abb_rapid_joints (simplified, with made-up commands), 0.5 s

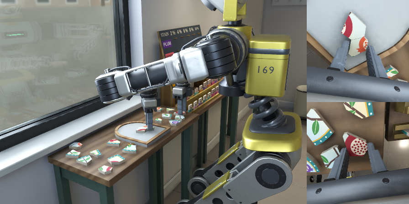R joints 86 66 -116 133 -113 70 75, 289 -238 23, 0 0 -100, -6 -100 0, 35. L joints 72 13 -94 101 72 -86 122, 354 -16 32, 0 0 -100, 55 -84 0, 34. Torso joints 275. Base. Camera -106 953 488, 39 -86 -32, -91 -40 -3
T_ROB_R: MoveAbsJ [85.7,65.6,-116.1,132.9,-112.7,70.1,75.2], v10, fine, tool0;
T_ROB_R: g_MoveTo 35.3;
T_ROB_L: MoveAbsJ [72.5,13.1,-93.7,101.1,71.6,-86.1,122.3], v10, fine, tool0;
T_ROB_L: g_MoveTo 33.6;
Set_torso [274.7];
Set_base [0.0,0.0,0.0];

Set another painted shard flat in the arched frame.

T_ROB_R: MoveAbsJ [90.3,58.9,-110.8,134.7,-104.7,75.7,84.9], v150, fine, tool0;
T_ROB_R: g_MoveTo 30.3;
T_ROB_L: MoveAbsJ [76.1,19.7,-92.2,103.8,75.4,-86.5,103.1], v100, fine, tool0;
T_ROB_L: g_MoveTo 55.6;
Set_torso [275.9];
